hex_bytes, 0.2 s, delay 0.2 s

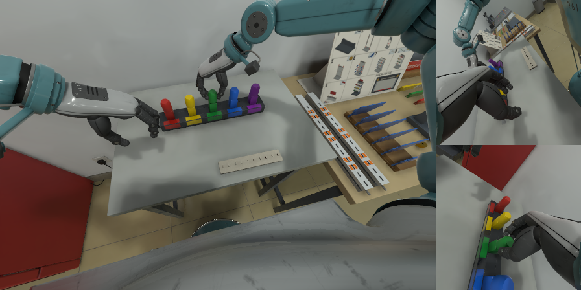R -17 328 376, 1 100 -1, -98 1 19, 22, tips 15 29 124, 24 65 125, 5 66 125. L -177 270 178, 0 100 0, -88 0 -48, 45, tips 15 -17 124, 23 -77 125, 6 -77 125. Base. Camera 423, 0 87 50, 100 0 0

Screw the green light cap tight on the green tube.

8078028027FE805B2CEDD800800800800800800800800800800800800800800800879800800800800800800800800800800800800
